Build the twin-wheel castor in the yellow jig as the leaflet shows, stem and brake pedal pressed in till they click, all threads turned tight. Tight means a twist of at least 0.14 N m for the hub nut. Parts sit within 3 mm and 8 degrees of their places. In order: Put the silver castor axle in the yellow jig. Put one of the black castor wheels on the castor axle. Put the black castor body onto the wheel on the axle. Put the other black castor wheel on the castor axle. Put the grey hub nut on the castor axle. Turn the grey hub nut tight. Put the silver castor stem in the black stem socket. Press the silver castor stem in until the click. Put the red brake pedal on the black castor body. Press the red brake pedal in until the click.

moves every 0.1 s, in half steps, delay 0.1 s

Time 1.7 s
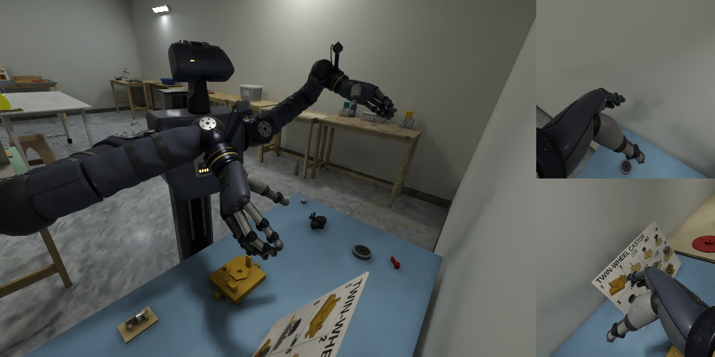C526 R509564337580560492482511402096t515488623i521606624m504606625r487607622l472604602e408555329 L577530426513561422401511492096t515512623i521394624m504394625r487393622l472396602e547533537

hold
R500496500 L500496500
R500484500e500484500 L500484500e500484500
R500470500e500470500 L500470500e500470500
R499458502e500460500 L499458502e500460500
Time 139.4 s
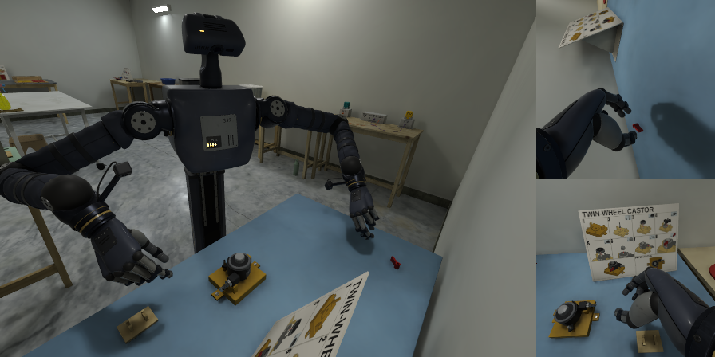C526 R453598339553579530550500413016t515525624i515569626m507543574r490540566l478539560e346579385 L588620404556577468550500587035t515478624i524429626m506428625r490459566l479461559e581564516

hold
hold
hold
hold
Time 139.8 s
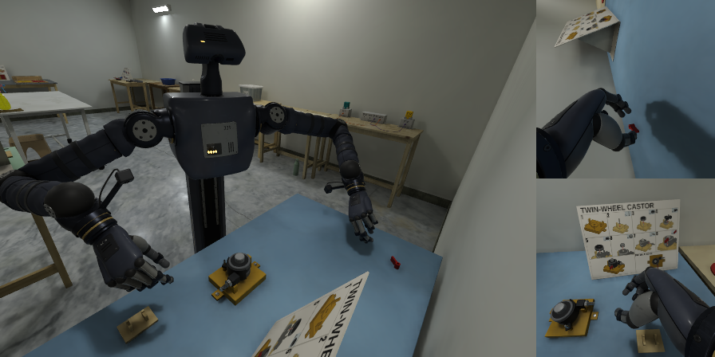C526 R453600339553579530550500413016t515525624i515569626m507543574r490540566l478539560e346580385 L588622404556577468550500587035t515478624i524429626m506428625r490459566l479461559e581565517

hold
L500500500i500499500m500501500
Lt500506501i499492501m499508496
Lt500517502i496480502m499521483
Lt500527500i496472500m499527463
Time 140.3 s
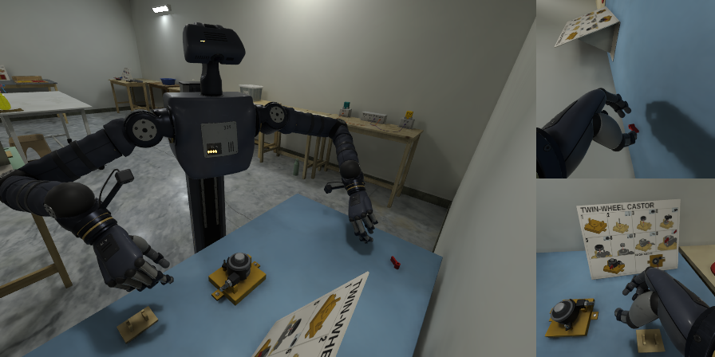C526 R453600339553579530550500413016t515525624i515569626m507543574r490540566l478539560e346580385 L588622404556577468550500587038t515482625i523423626m506434622r490459566l479461559e581565517

Lt500527498i494476497m500516461
Li494487496m501506474
Li496495498m501501490
Lm501501494
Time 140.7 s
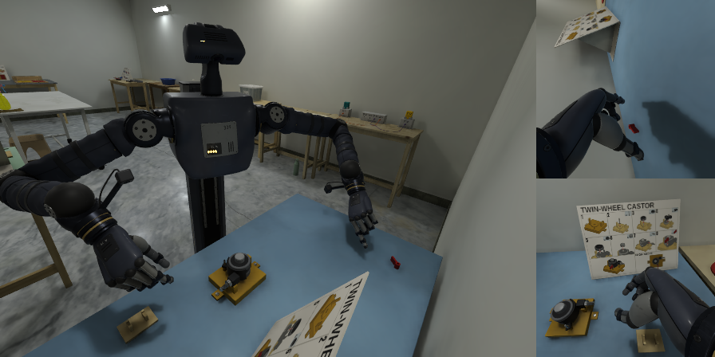C526 R453600339553579530550500413016t515525624i515569626m507543574r490540566l478539560e346580385 L588622404556577468550500587069t515511623i516397625m506456579r490459566l479461559e581565517

hold
L500500500500502500500t500492501i500505501
L509502496499514502500t500483502i500511502
L519504490497526501500t500484501i500512501
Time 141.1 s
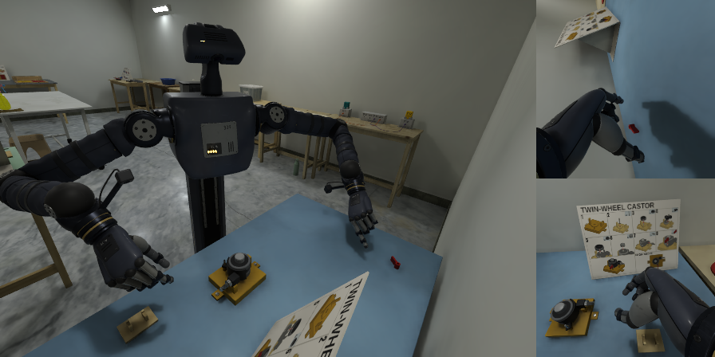C526 R453600339553579530550500413016t515525624i515569626m507543574r490540566l478539560e346580385 L588622404555577466552500585064t515507624i515399625m507457575r490459566l479461559e581565517

L523502487495530502500t500488500i500512500
L525500488495530502500t500489500i500511500
L525500488495530502500t500486500i500511500
L524500486495532502500t500487500i500512500
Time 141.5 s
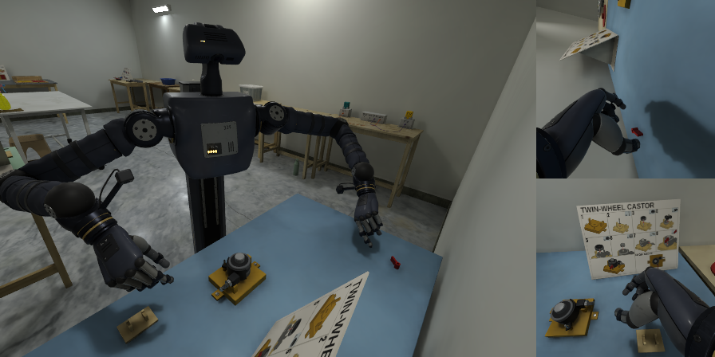C526 R453600339553579530550500413016t515525624i515569626m507543574r490540566l478539560e346580385 L593622401545576453569503572038t515489625i515415626m507457575r490459566l479461559e582565515

L522500485495534502500t500490500i500511500
L522502485495534502500t500502500i500502500
L525502484495534502500t501491498i501511498m500500498r500500499l500500499
L525502484495532502500t500497500i500505500m500499500r500500501l500500501
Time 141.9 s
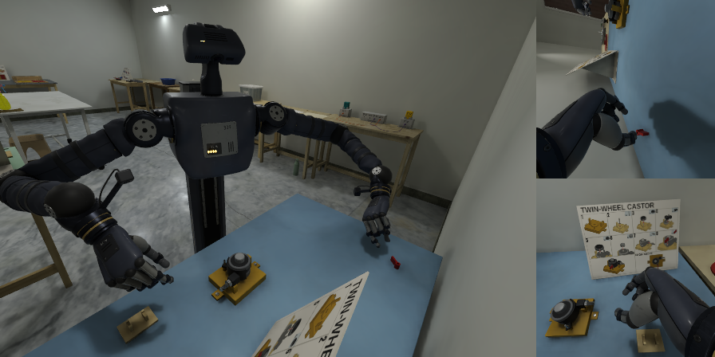C526 R453600339553579530550500413016t515525624i515569626m507543574r490540566l478539560e346580385 L597623397530574440585507552024t515480625i515425626m507457575r490459566l479461559e582573508

L525502484495532502500t501490498i501511498m500500499r500500499l500500499
L525504484495532502500t499502501i499498501r500501500l501500500
L524508486496532500500t499502501i499498501m500500501
L524512486496532500500r500500501l500500501
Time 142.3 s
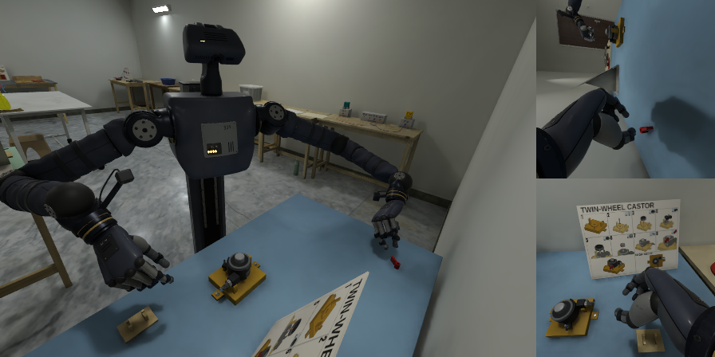C526 R453600339553579530550500413016t515525624i515569626m507543574r490540566l478539560e346580385 L602623393513572431595511529014t515474624i516432625m507457573r490460565l479461559e582580496

L520516488496530500500t500501500
L511520492497526501500
L506516497499516502500
hold
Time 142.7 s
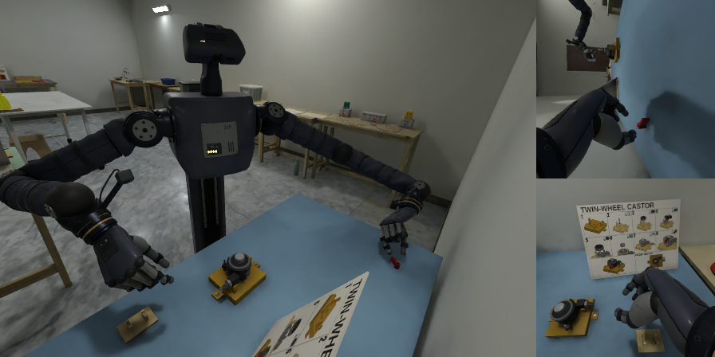C526 R453600339553579530550500413016t515525624i515569626m507543574r490540566l478539560e346580385 L605627391497569428599512507017t515476625i515430626m507457575r490460566l479461560e581583481

hold
L499512502501500498500t500498500i500504500
L499524502t500495500i500507500e498502495
L498528499t500495500i500507500e498502492
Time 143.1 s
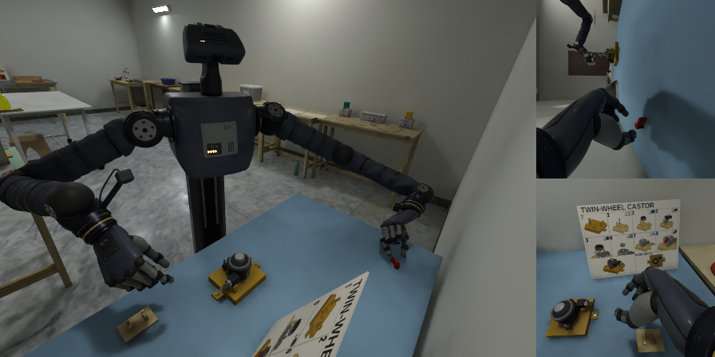C526 R453600340553579530550500413016t515525624i515569626m507543574r490540566l478539560e346580385 L605629391496569428599512506015t515475624i515433626m507457575r490460566l479461560e581584481

L501524498t500495500i501507500
L500518500t500496500i501507500
L500510500t500496500i501507500
L500506500t500495500i501507500
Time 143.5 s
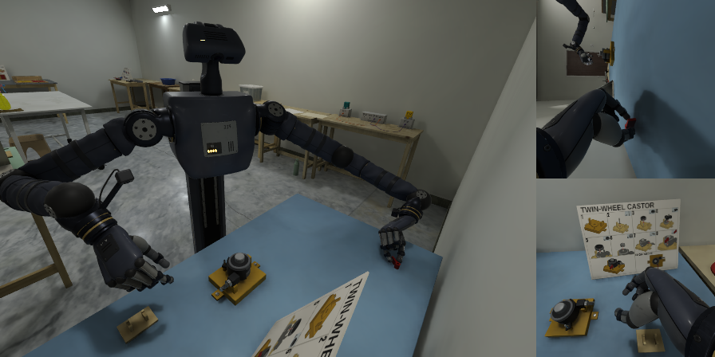C526 R453600339553579530550500413016t515525624i515569626m507543574r490540566l478539560e346580385 L605634391496569428599512506004t515468624i516442626m507456575r490460566l479461560e580585479

Lt500495500i501507499
Lt501495500
Lt501498499
Lt502494498i501507498m500500499r500500499l500500499
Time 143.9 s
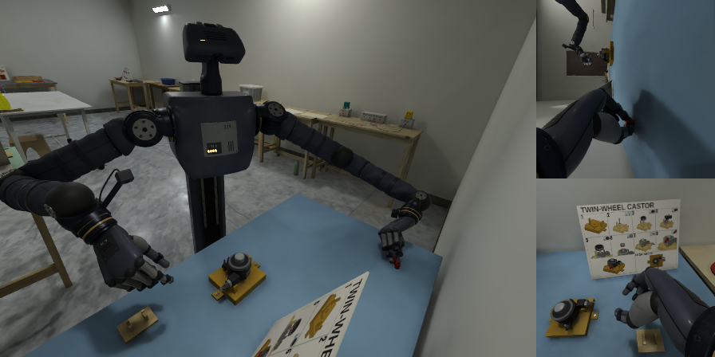C526 R453600339553579530550500413016t515525624i515569626m507543574r490540566l478539560e346580385 L605634391497569428599512506000t514465625i517447626m507456575r490460566l479461560e580585479

Lt502490497i502511496m500500497r500500497l501500497
Lt501491498i501510497
Lt501494498i500505498m500500497r500500497l501500497
L500498500m500500497r500500497
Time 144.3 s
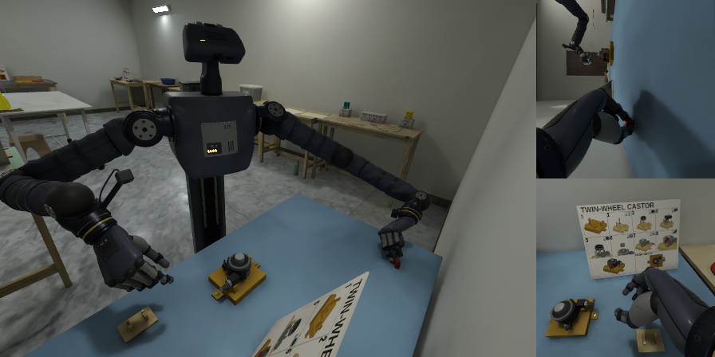C526 R453600339553579530550500413016t515525624i515569626m507543574r490540566l478539560e346580385 L605634391497569428599512506000t514464624i517448626m507456572r490460563l479461557e580585479

L494484499i501506498m500500497l500499498
L485470499500496500500t502495499m500500497r500499498
L457464495498492499500
L429466493498488499500
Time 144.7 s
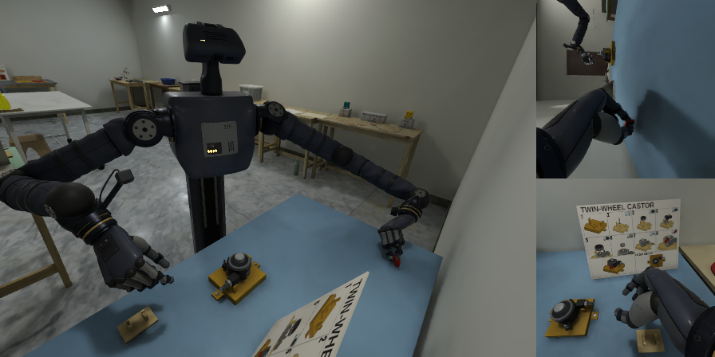C526 R453600339553579530550500413016t515525624i515569626m507543574r490540566l478539560e346580385 L603630390498570428599511509000t514465624i516448626m507456568r490459561l479460555e581584486

L410468490500484500500t501494498m500500499r500499499l500500499e503484574
L402470488500482500500t501492498i501508498l500499499e503476565
L397474488499482502500t501491497i501509497m500499498r499499498l500499498
L397474488499482502500t501491497i502510496m500500497r499499498
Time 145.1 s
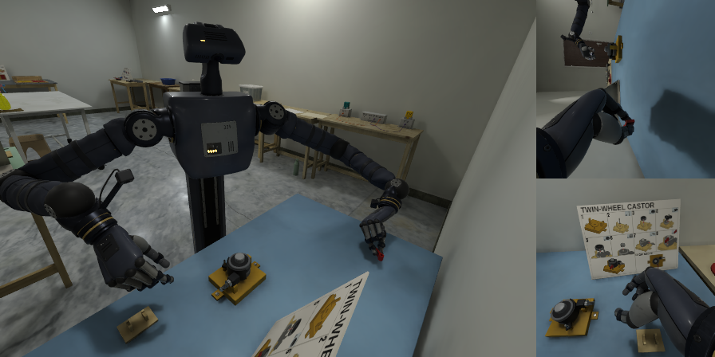C526 R453600339553579530550500413016t515525624i515569626m507543574r490540566l478539560e346580385 L583623388508570429597511521000t514465624i517448626m507456567r490458559l479459554e581580500

L398476486499484502500t502488496i502510496m500500497r500499498l500499498
L400478487500484500500t502486496m500499498r500499498
L402480488500484500500t502490497i501504498
L405480487499484502500
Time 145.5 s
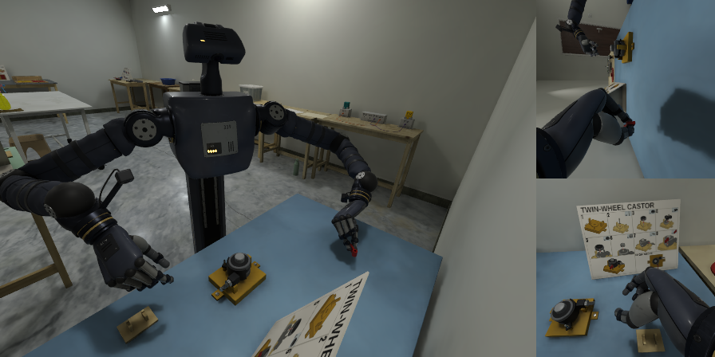C526 R453600339553579530550500413016t515525624i515569626m507543574r490540566l478539560e346580385 L561618386517570431594510534000t514466625i517451625m507455563r490457557l478458552e582576503

L410482485499484502500t502493498i500502499m500500501
L414482483499486502500t502491498m500501502r500501501l501501501
L413484476500484500500m500501502r500501502l501501502
L413484464500482500500m500501502
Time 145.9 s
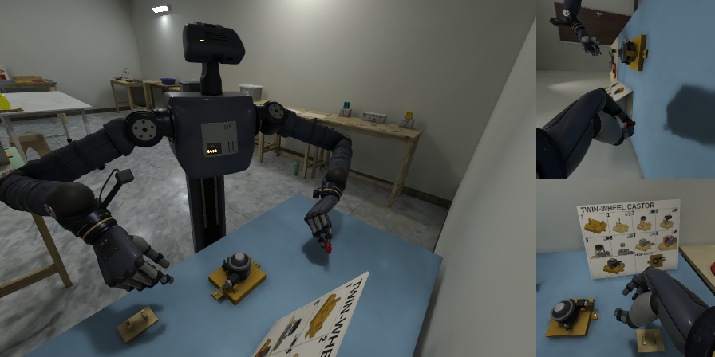C526 R453600339553579530550500413016t515525624i515569626m507543574r490540566l478539560e346580385 L541614382524570433589511544000t514467625i517451625m507456565r490458557l479459552e581582495

L414482453500480500500
L415484447500482500500
L411484450498482499500t502490497
L406486459500484500500
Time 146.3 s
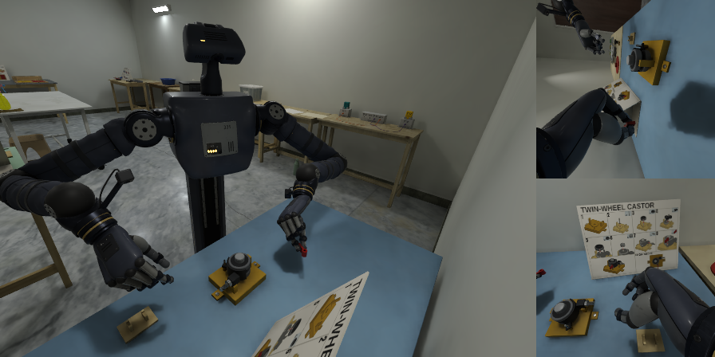C526 R453600339553579530550500413016t515525624i515569626m507543574r490540566l478539560e346580385 L522611372533570437582511556000t514467625i517451625m507456566r490458559l479459553e571599474

L402488472500486500500t502489497i500503499
L400492482498486499500t502490497i500502499m500499499
L398492495500484500500t502491498
L397494506500484500500
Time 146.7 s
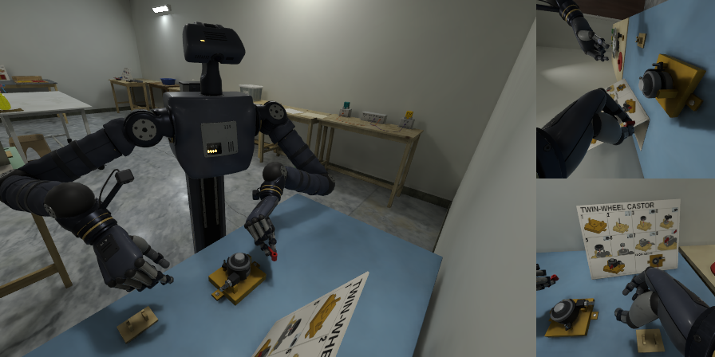C526 R453600339553579530550500413016t515525624i515569626m507543574r490540566l478539560e346580385 L500609367540570441575511565000t514466625i517450625m507456566r490458559l479459553e552610455

L399496518501484498500m500500501
L403500532501484498500
L416514534500484500500t502491497
L437538525500486500500
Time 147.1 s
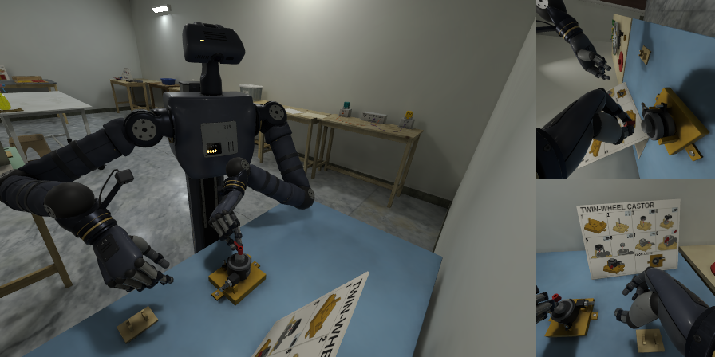C526 R452600339553579530550500413016t515525624i515569626m507543574r490540566l478539560e346580385 L479608373548570447567511574000t514466625i517450625m507455566r490458559l479459553e531617446

L459548512500490500500
L482546504
L497534501
L502516501r500500501
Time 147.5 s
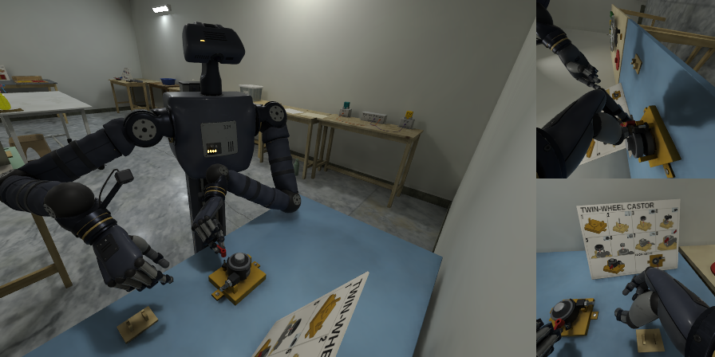C526 R452600339553579530550500413016t515525624i515569626m507543574r490540566l478539560e346580385 L471618375551570450562511578000t514466624i517450625m507455566r490458559l479459553e527621449

hold
hold
L498502499499494502500
L499502497499488502500
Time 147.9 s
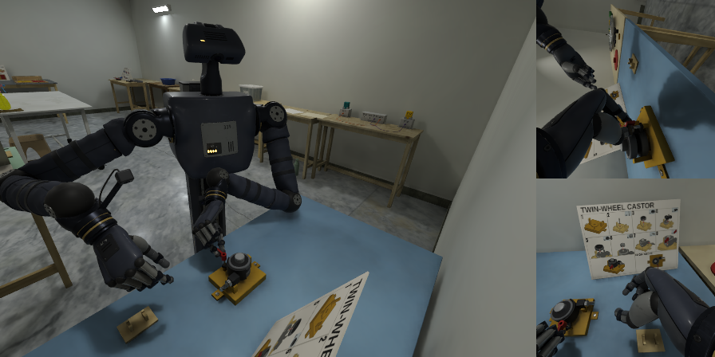C526 R452600339553579530550500413016t515525624i515569626m507543574r490540566l478539560e346580385 L472619375551570450561511578000t514466624i517450625m507455566r490458560l479459554e526621450

L499502497
L500504500
L500504500
L500504500
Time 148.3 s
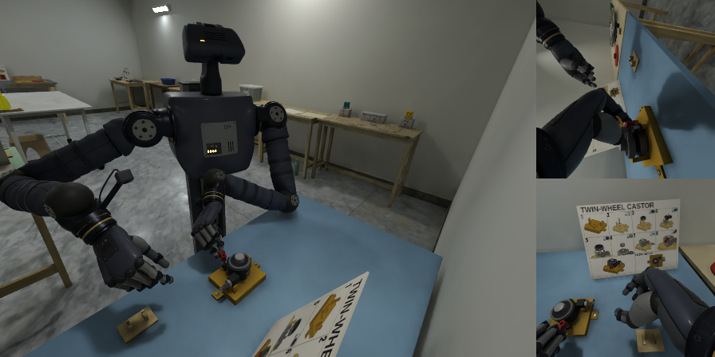C526 R452600339553579530550500413016t515525624i515569626m507543574r490540566l478539560e346580385 L471620375553570452558512581000t514466624i517450625m507455566r490458560l479459554e525622450

L502504501
L503504504
L503506504
L502508501
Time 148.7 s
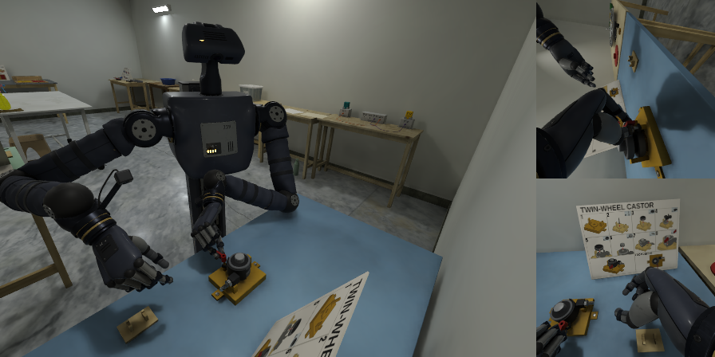C526 R452600339553579530550500413016t515525624i515569626m507543574r490540566l478539560e346580385 L471621375553570452558512581000t514466624i517450625m507455566r490458560l479459554e525622450

hold
hold
hold
L504500505
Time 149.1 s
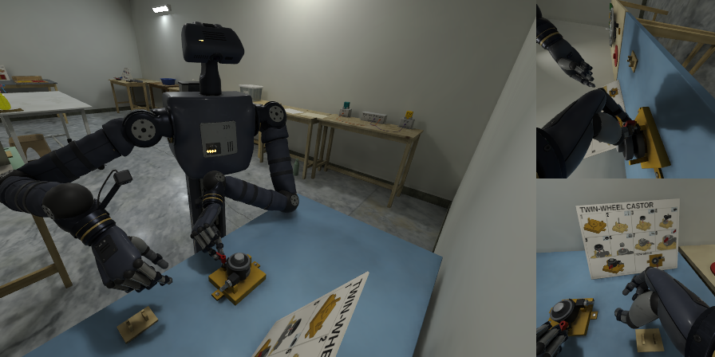C526 R452600339554579530550500413016t515525624i515569626m507543574r490540566l478539560e346580385 L471621374553570452558512581000t515466624i517450625m507455566r490458560l479459554e525622450

L504498505
L504496505
L503492504
L502490501
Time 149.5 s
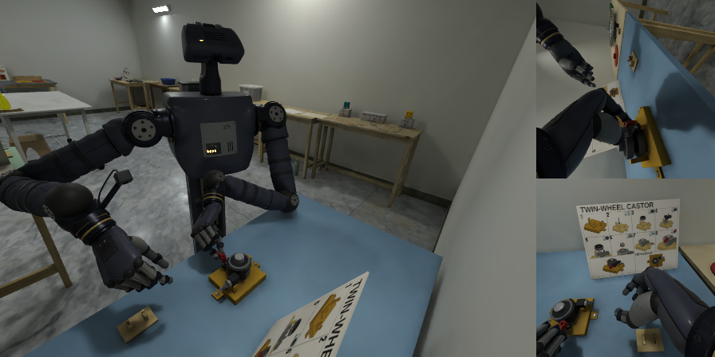C526 R452600339553579530550500413016t515525624i515569626m507543574r490540566l478539560e346580385 L471620375553570452558512581000t515466624i517450625m507455566r490458560l479459554e525622450

L500490500
hold
R497502496 L497498496
hold
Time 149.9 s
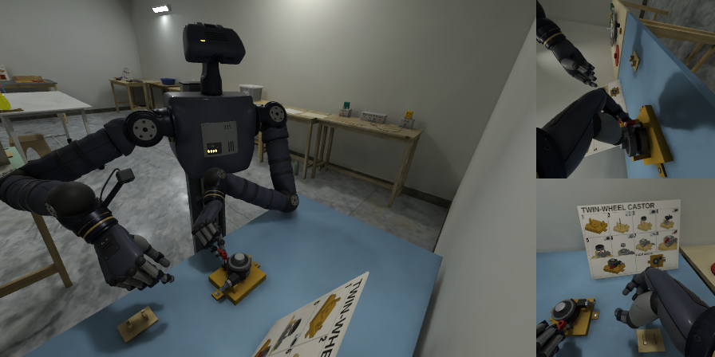C526 R452600339553579530550500413016t515525624i515569626m507543574r490540566l478539560e346580385 L471619375553570452558512581000t515466624i517450625m507455566r490458560l479459554e524622449

hold
R502498501
hold
Le513490489
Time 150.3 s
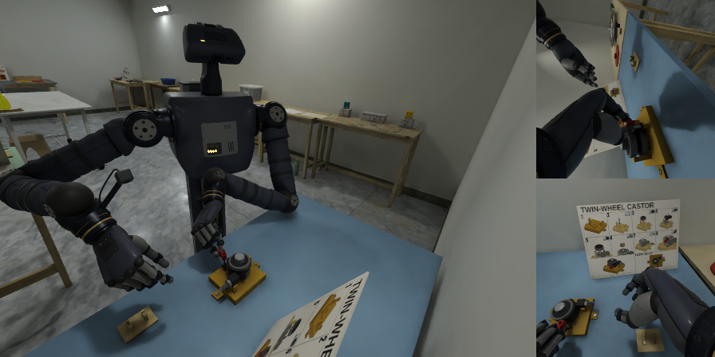C526 R452600339553579530550500413016t515525624i515569626m507543574r490540566l478539560e346580385 L471619375553570452558512581000t515466624i517450625m507455566r490458560l479459554e524621449

Le531474469
Le539460457
Le541454454
Le536450454
